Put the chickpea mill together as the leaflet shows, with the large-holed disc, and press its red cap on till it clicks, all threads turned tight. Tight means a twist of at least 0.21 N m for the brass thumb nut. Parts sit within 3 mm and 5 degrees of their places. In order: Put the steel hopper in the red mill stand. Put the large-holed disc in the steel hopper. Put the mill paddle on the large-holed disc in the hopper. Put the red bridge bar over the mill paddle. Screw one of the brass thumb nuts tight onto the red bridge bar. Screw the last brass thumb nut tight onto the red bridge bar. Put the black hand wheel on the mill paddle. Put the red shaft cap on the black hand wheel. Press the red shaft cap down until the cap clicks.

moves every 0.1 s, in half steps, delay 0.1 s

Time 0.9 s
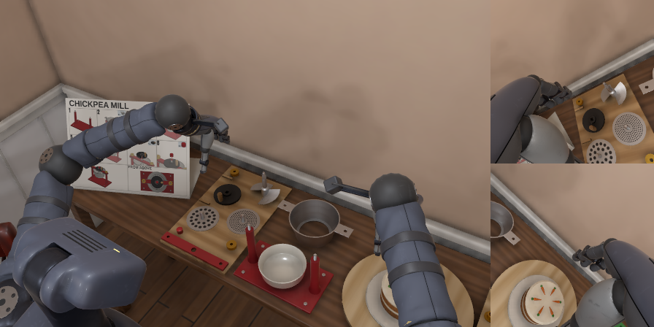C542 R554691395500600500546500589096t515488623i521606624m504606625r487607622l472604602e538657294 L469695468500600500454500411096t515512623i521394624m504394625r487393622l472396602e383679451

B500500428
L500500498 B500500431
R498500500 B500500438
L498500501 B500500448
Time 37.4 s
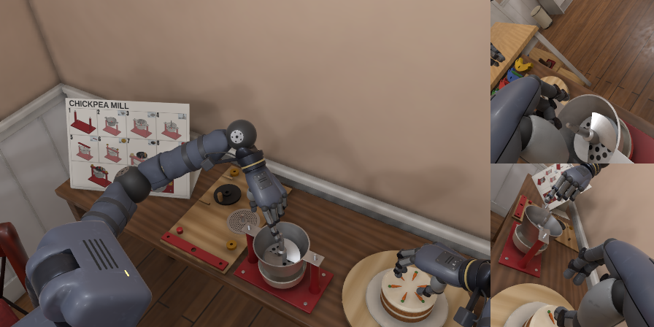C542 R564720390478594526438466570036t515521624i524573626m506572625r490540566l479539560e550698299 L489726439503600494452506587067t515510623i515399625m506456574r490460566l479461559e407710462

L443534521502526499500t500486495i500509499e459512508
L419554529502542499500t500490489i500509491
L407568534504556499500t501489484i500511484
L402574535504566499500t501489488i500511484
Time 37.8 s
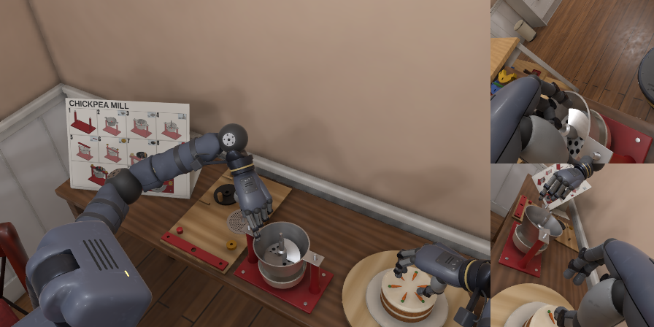C542 R564720390478594526438466570036t515521624i524573626m506572625r490540566l479539560e550698299 L475735444502600496474505596040t515491617i515415621m506456574r490460566l479461559e397714463

L400578537504572501500t501489492i501509490e456508503
L402578537506574501500t500497497i501508496e451474508
L404578536506570501500t500496499i500502499e452462509
L405578534504564501500t500501500i500501500e451460506
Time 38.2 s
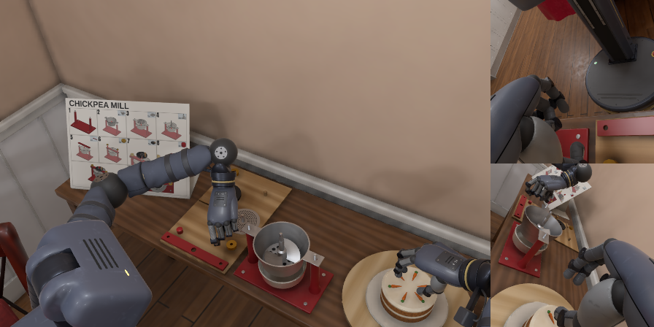C542 R564720390478594526438466570036t515521624i524573626m506572625r490540566l479539560e550698299 L454752452501600499526501597023t516480606i517427608m506456574r490460566l479461559e386712464

L421568528501548502500t500497499i500502499m500500499r500500499l500500499e460476502
L443554521501530502500t500498500i500503500m500500501r499500500l500501500e473498500
L470532511502516500500t500499500i500503500m500500499
L488512505i500500501m500500501r500500501l500500501
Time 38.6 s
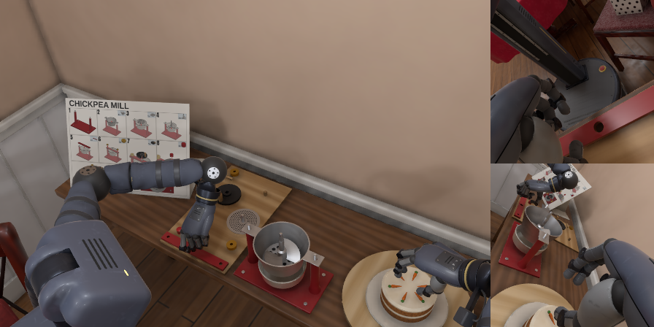C542 R564720390478594526438466570036t515521624i524573626m506572625r490540566l479539560e550698299 L439766457500600500554500584020t516478606i517429607m506456574r490460566l479461559e379709464

Lt501500500
hold
Lt500499500
L500510500
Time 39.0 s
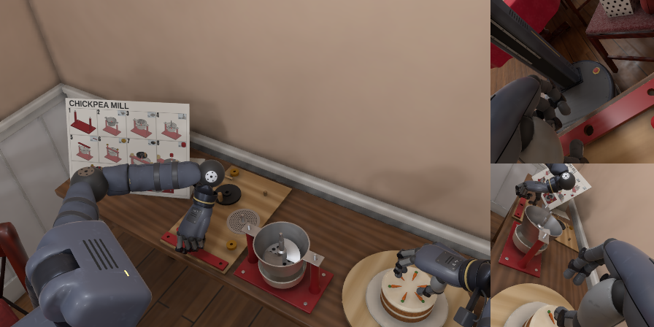C542 R564720390478594526438466570036t515521624i524573626m506572625r490540566l479539560e550698299 L438766457500600500555500583020t517478606i517429608m506456575r490460567l479461560e379710464

L498524500
L498532500
L498532500
L498528500
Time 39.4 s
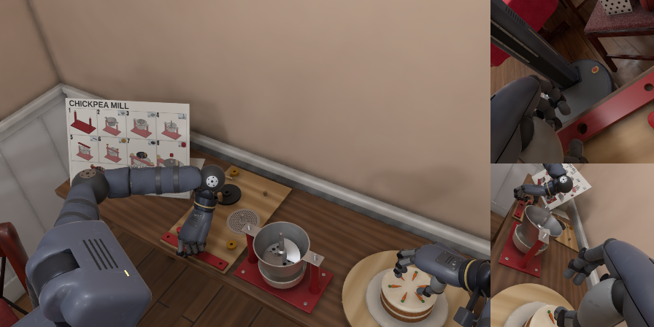C542 R564720390478594526438466570036t515521624i524573626m506572625r490540566l479539560e550698299 L438772457500600500555500583020t517477606i517429608m506456575r490460567l479461560e379712464

L500522500
L500512500
hold
hold
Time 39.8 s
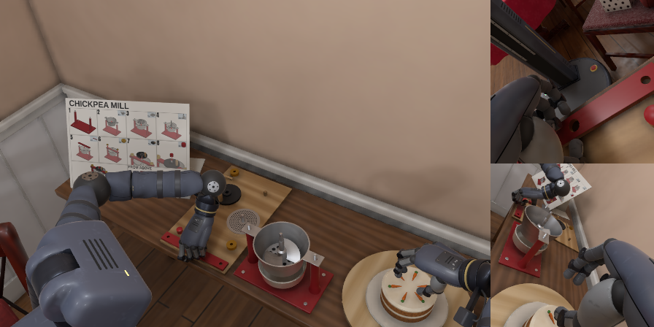C542 R564720390478594526438466570036t515521624i524573626m506572625r490540566l479539560e550698299 L438775457500600500555500583020t517477606i517429608m506456575r490460567l479461560e380713464

L500502500t500499500i500502499
L500504500t501495500i501505500
hold
Li500502500
Lt500501499i500502499m500500499r500500499
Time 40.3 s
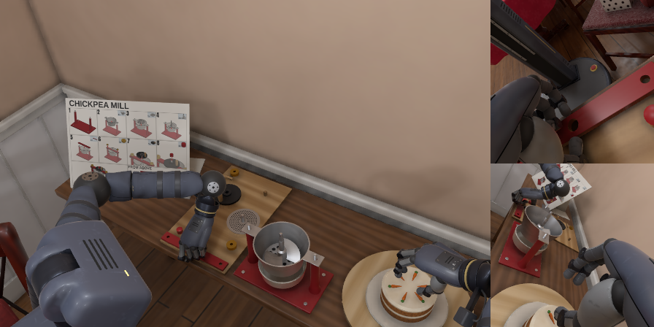C542 R564720390478594526438466570036t515521624i524573626m506572625r490540566l479539560e550698299 L438776457500600500555500583015t517473606i517432608m506456575r490460567l479461560e380714464

Lt499500499i500503498m500500497r500500498l500500498
Lt500498499i501505498r500500497
Lt500498500m500500497r500500497l500500497
Lt500498500m500500497r500500497
Lr500499498
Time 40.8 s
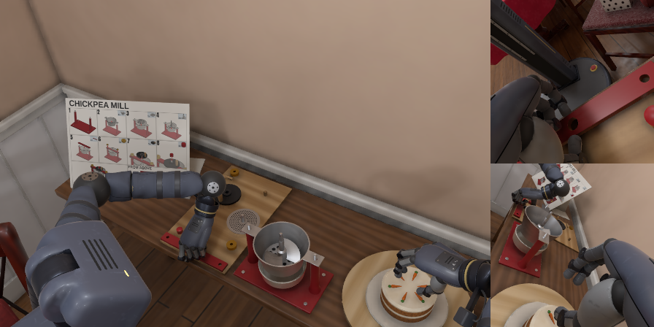C542 R564720390478594526438466570036t515521624i524573626m506572625r490540566l479539560e550698299 L438776457500600501555499583013t517473606i517433607m506456571r490460563l478461557e380714464

Lt500496499i500504499m500500498r500499498l501499499
Li501505499l501499498
Lt501495499m500500498r500500498
Lt501494498i501506498m500500498
Lt501493498i501507498m500500498r500499498l500500499
Lt501492497i501508497m500500498l500499498
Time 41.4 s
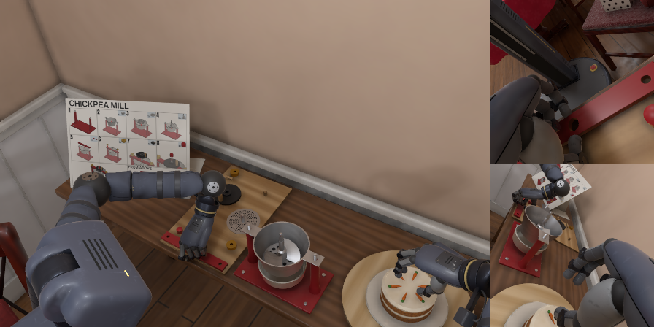C542 R564720390478594526438466570036t515521624i524573626m506572625r490540566l479539560e550698299 L438776457500600500555500583013t517473606i518434607m506456567r490458559l479460554e380714464

hold
L500500500t501491497i501509497m500499498r499499498
L500486500
L500468498t501490496i502510496m500499498r500499498l500500499
L505440497
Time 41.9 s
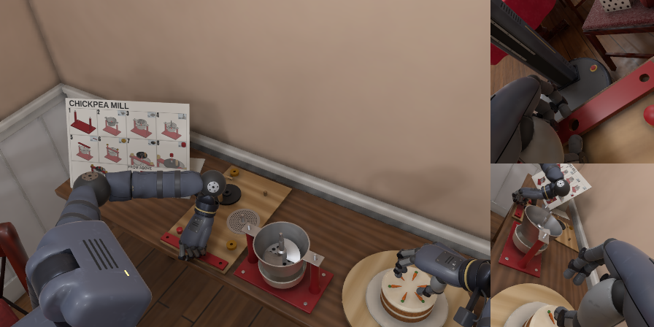C542 R564720390478594526438466570036t515521624i524573626m506572625r490540566l479539560e550698299 L438774457500600500555500583013t518473607i517434608m506455565r490457558l479459553e379712464

L512416495e505456505
L525400490e519434507
Re500500502 L539394485e538426505
L557400479e558424500
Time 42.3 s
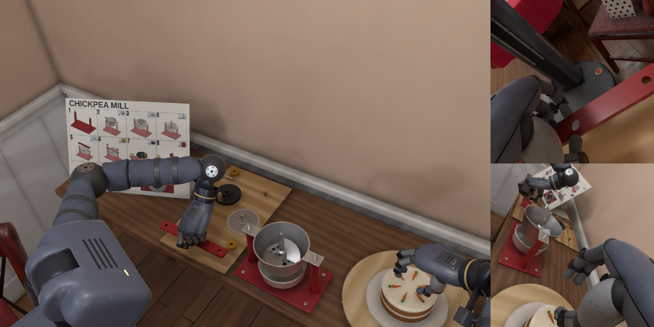C542 R564720390478594526438466570036t515521624i524573626m506572625r490540566l479539560e550698299 L442756455500600501555499583013t518473606i518434608m506455564r490457557l478459552e383700465

L571408472e571438495
L582422467e583456490
L592436463e591468484
L598448461e601472476
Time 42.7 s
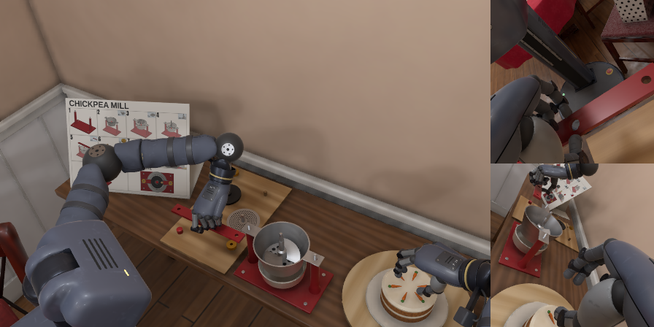C542 R564720390478594526438466570036t515521624i524573626m506572625r490540566l479539560e550697299 L458737450500600500555500583013t518473606i518434608m506455564r490457557l478459552e401689463

L603458460e603480468
L607470459e607488459
L610480457e612490448
L603496460e605498442
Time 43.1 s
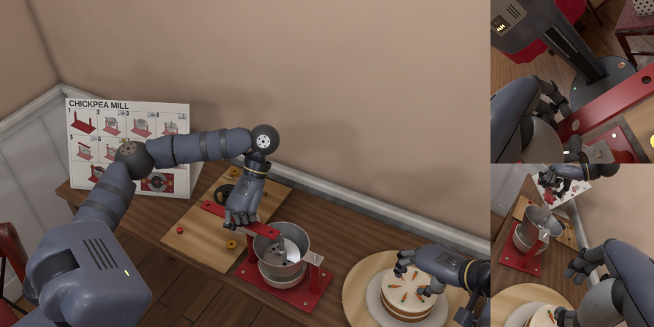C542 R564720390478594526438466570036t515521624i524573626m506572625r490540566l479539560e550697299 L481729442500600500555500583013t518473606i518434608m506455564r490457557l478459552e424686455

L592510463e593508441
L566520473e567512453
L539526485e540514471
L516520496e519510488
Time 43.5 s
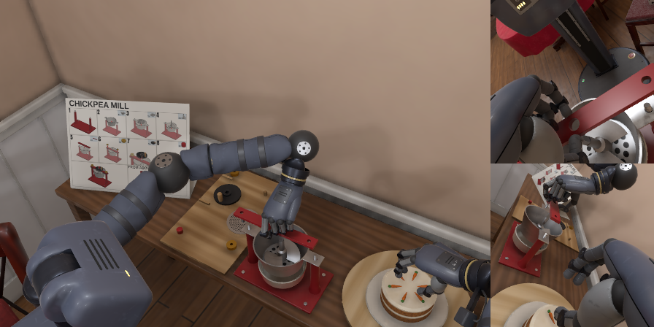C542 R564720390478594526438466570036t515521624i524573626m506572625r490540566l479539560e550697299 L499731435499600500555500583013t518473606i518434608m506455564r490457557l478459552e440688445

L504508501e505502497
hold
hold
hold
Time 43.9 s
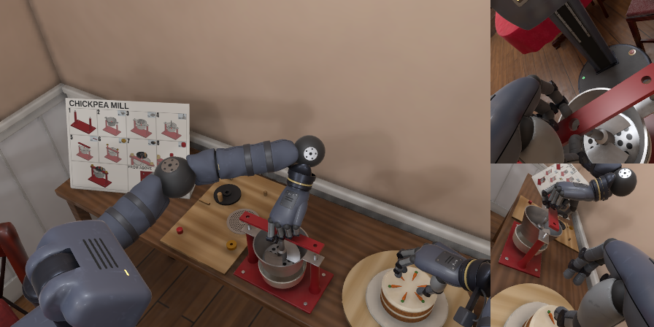C542 R564720390478594526438466570036t515521624i524573626m506572625r490540566l479539560e550697299 L500733435500600500555500583013t518473606i518434608m506455564r490457557l478459552e440689444

L500500500500500502500
L502502500501500504500
L502506499501500504500
L500508498
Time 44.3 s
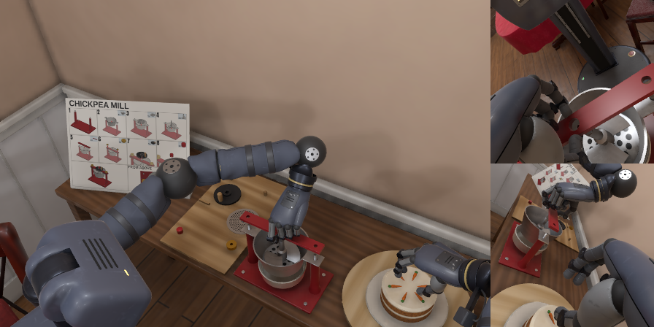C542 R564720390478594526438466570036t515521624i524573626m506572625r490540566l479539560e550697299 L500734435498600501555501583013t518473606i518434608m506455564r490457557l478459552e442689443

L498510500
L498510501
L500510500
L500510500
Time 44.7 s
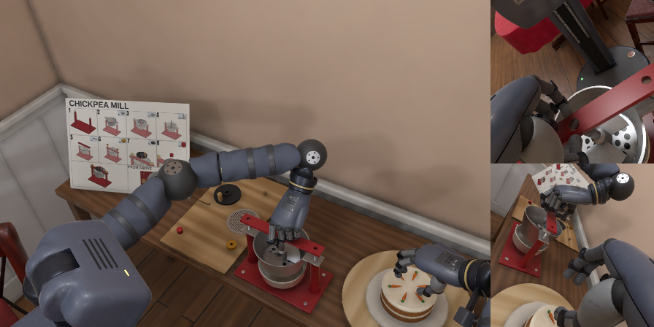C542 R564720390478594526438466570036t515521624i524573626m506572625r490540566l479539560e550697299 L500736435498600501555501583013t518473606i518434608m506455564r490457557l478459552e442691443

L500510500
L500510502
L500508502
L500508500
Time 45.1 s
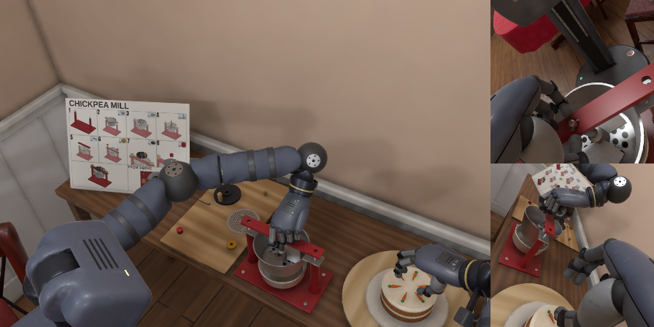C542 R564720390478594526438466570036t515521624i524573626m506572625r490540566l479539560e550697299 L500738435498600501555501583013t518473606i518434608m506455564r490457557l478459552e442692444

L500510500
L498510500
L498510500
L500510500
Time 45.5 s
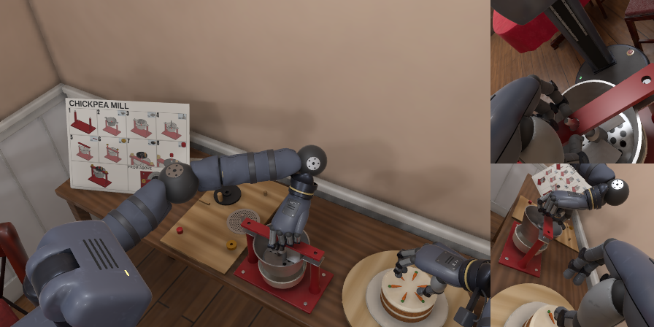C542 R564720390478594526438466570036t515521624i524573626m506572625r490540566l479539560e550697299 L500741435498600501555501583013t518473606i518434608m506455564r490457557l478459552e442693444

L500510500
L500510500
L500510500
L500508500
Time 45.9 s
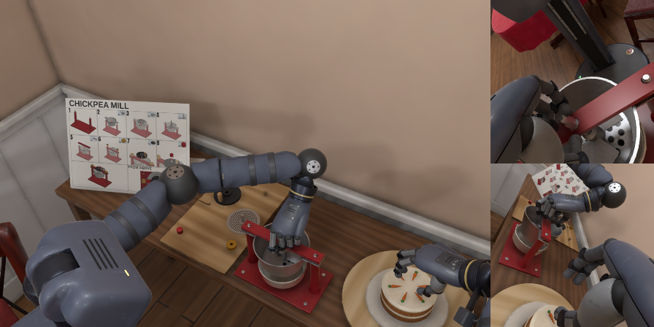C542 R564720390478594526438466570036t515521624i524573626m506572625r490540566l479539560e550697299 L500743435498600501555501583013t518473606i518434608m506455564r490457557l478459552e442694444

L498504500
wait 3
Lt500494498i500506498
Lt500499500i500501500
L500498500t500501500i500499500
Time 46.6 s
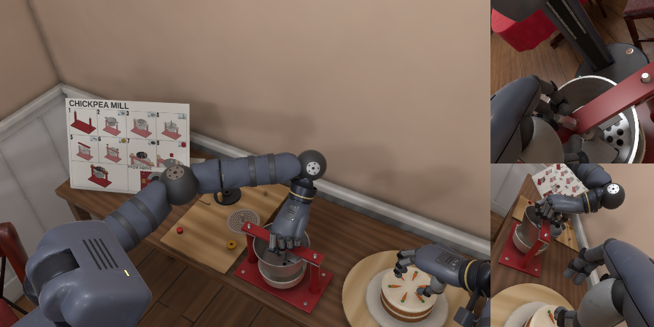C542 R564720390478594526438466570036t515521624i524573626m506572625r490540566l479539560e550697299 L500744435498600501555501583013t518473606i518434608m506455564r490457557l478459552e441695444

L500494500t500503500i500497500
L500478500t500505500i500496499
L500460500t499507500i499493499m500501502r500501502l500501501e505472495
L500452500t499505500i499495500m500501505r500500503l500500503
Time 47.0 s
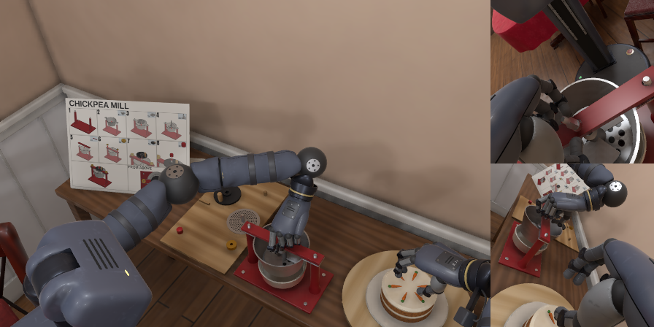C542 R564720390478594526438466570036t515521624i524573626m506572625r490540566l479539560e550697299 L500739435498600501555501583021t517478607i517429608m506455564r490457557l478459552e442692444

L498450500i499497500m500502507r500502506l500501503
L490450506m500501507r500500504e494466500
L480454516m500500505r499500503l501502503e484454506
L467466523m500499503r500500502l501502503e473464518
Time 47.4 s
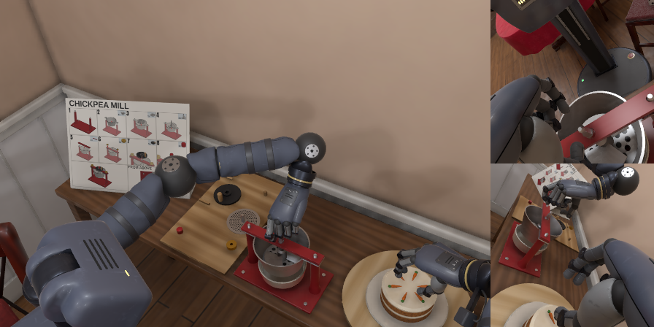C542 R564720390478594526438466570036t515521624i524573626m506572625r490540566l479539560e550697299 L498729437498600501555501583024t517480606i517426608m506457572r490458562l478460555e440684444

L463482526r500500502l501501503e463482526
L475494518m500500501e479492517
Lr500501501l500500501
L500500500l500500501
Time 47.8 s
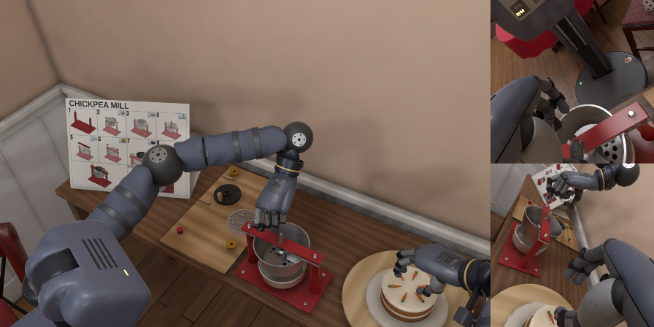C542 R564720390478594526438466570036t515521624i524573626m506572625r490540566l479539560e550697299 L493726440498600501555501583024t517480606i516426608m506456574r490458565l479461558e435681447

Lr500501501
hold
Lt500501504i500497506m500500505
Lt501509513i501487515m499498521
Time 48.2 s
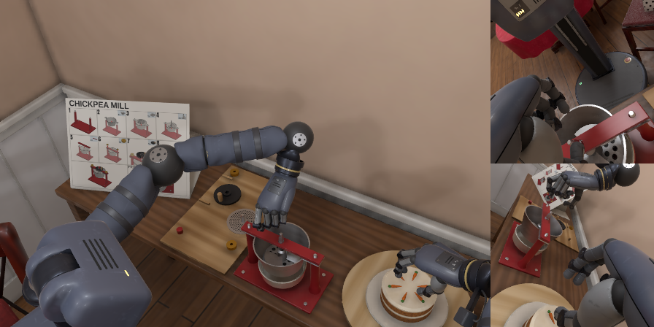C542 R564720390478594526438466570036t515521624i524573626m506572625r490540566l479539560e550697299 L493726440498600501555501583025t517481607i516425609m506457575r490459565l479462559e435681447

Lt502520517i503476516m498478542
Lt498528512i505475509m500445544
Lt499523504i505486503m501447528
Lt498511499i504496500m502460508
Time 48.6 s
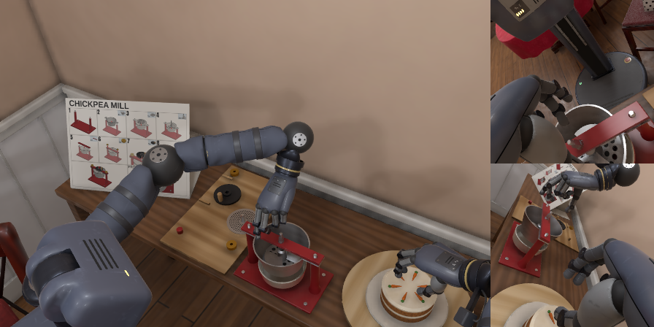C542 R564720390478594526438466570036t515521624i524573626m506572625r490540566l479539560e550697299 L493726440498600501555501583089t516508624i521397625m505412625r490459565l479462559e435682447

Lt499504499i503497500m501482500
hold
hold
hold
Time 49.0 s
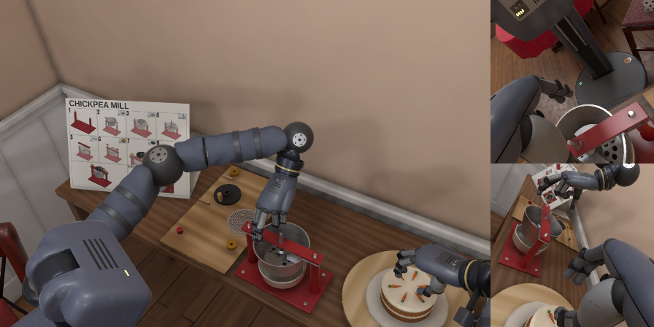C542 R564720390478594526438466570036t515521624i524573626m506572625r490540566l479539560e550697299 L493726440498600501555501583096t515512623i524394624m506394625r490459565l479462559e435682447

hold
L500468500t500493501i500511501m500508500e503466486
L500438500t500489501i500516501m500512500e506428468
L499430498500500500500t500486501i500514501m500512500e509412455
L499438498t500488500i500512500m500512500e512416445
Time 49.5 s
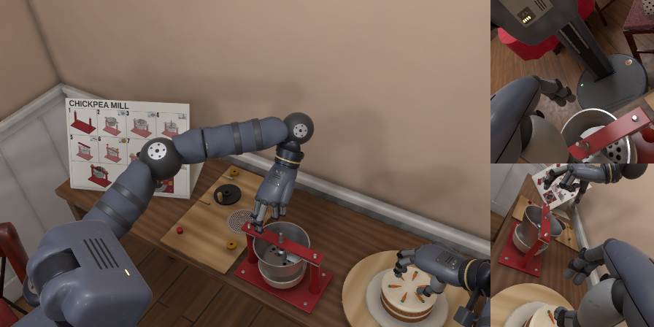C542 R564720390478594526438466570036t515521624i524573626m506572625r490540566l479539560e550697299 L493716440497600501555501583079t515501624i524409625m506405625r490459565l479462559e436669441

L498450500t500488500i500512500m500512500e506438452
L498474500500500498500t500487500i500510500m500512500e502468476
L498494500t500494500i500505500m500505500
Lt500496500i500502500m500505500
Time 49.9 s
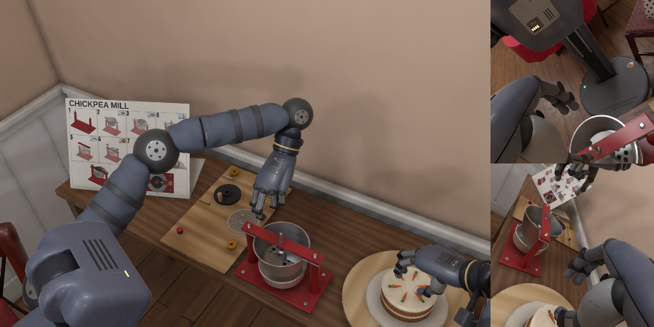C542 R564720390478594526438466570036t515521624i524573626m506572625r490540566l479539560e550697299 L493710440498600501555500583053t515487624i524421626m506418625r490459565l479462559e437661435

Lt500501500m500501500
L500500500t500495500i500504500m500504500l500499500
Lt500499500i500501500m500501500
Lt500492499i500504499m500504499r500500499
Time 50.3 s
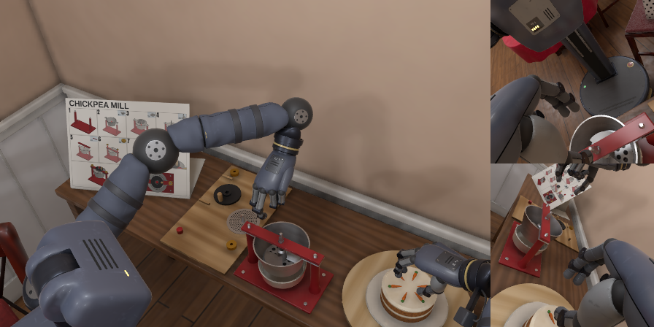C542 R564720390478594526438466570036t515521624i524573626m506572625r490540566l479539560e550697299 L493710440498600501555500583048t515485624i524423626m506421625r490459565l479461559e437661435

L492506506500492500500t499500500i500498500m500501500r500500501l500500501
L475518516500478500500t500501500e459502539
L457528531500460500500e426508566
L444536542500442500500e399520582
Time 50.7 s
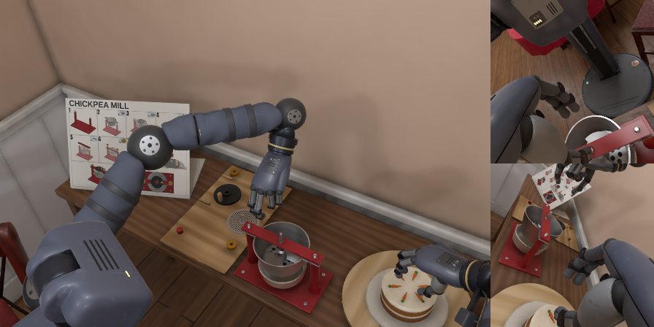C542 R564720389477594526438466570036t515521624i524573626m506572625r490540566l479539560e550697299 L488713443498600501541500591048t515484624i524422625m506422625r490459566l478461560e428661442

L439538545500432498500e383528582
L442538541500428498500e375536572
L448536536500426498500e378544560
L452534533500426500500e381550547
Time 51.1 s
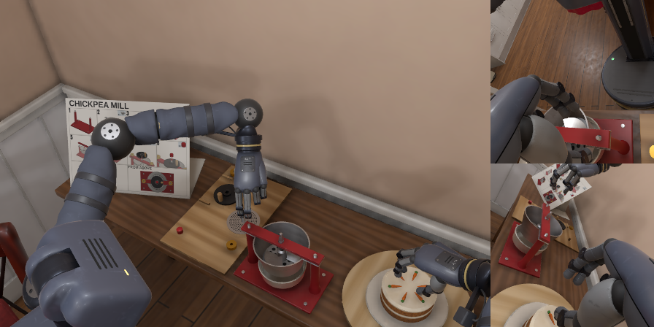C542 R564720390477594526438466570036t515521624i524573626m506572625r490540566l479539560e550697299 L475722452499600501489499599048t515485624i524422625m506422625r490459566l478461560e402669457

L455534532500426500500e386552533
L460534529502426499500e392538518
L465536524502426499500e400520504
L470534519500426498500e410512496
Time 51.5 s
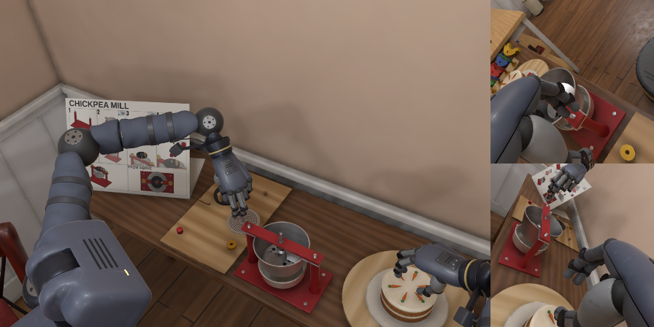C542 R564720390478594526438466570036t515521624i524573626m506572625r490540566l479539560e550697299 L467729458499600501438498579048t515485624i524422625m506422625r490459566l478461560e379677461

L475536516500426500500e424506491
L482538514500426500500
L487542509500426498500e445514490
L492544506500426498500e454526495
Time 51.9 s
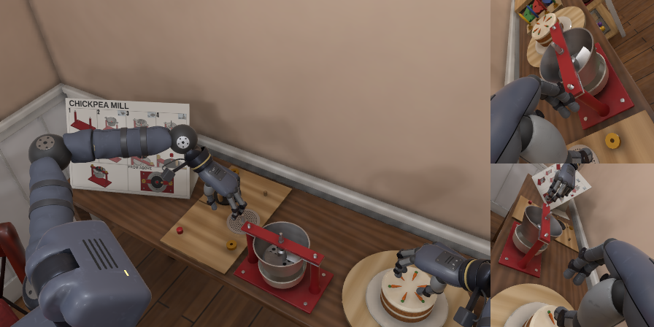C542 R564720390478594526438466570036t515521624i524573626m506572625r490540566l479539560e550697299 L462738461499600501406499534048t515485624i524422625m506422625r490459566l478461560e364679459

L497544503500428500500e470518497
L502546500500432500500
L505550497500434500500e503508503
L508554494500436498500e514528510
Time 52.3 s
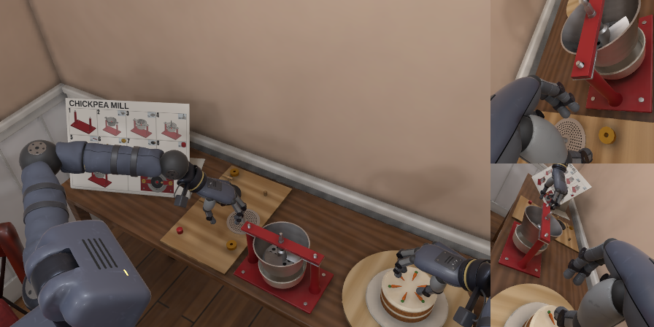C542 R564720390478594526438466570036t515521624i524573626m506572625r490540566l479539560e550697299 L462748461499600500401499484048t515485624i524422625m506422625r490459566l478461560e361682459

L507560496502438499500e521546516
L506558500502452499500
L504552501500468498500
L502532500500484498500
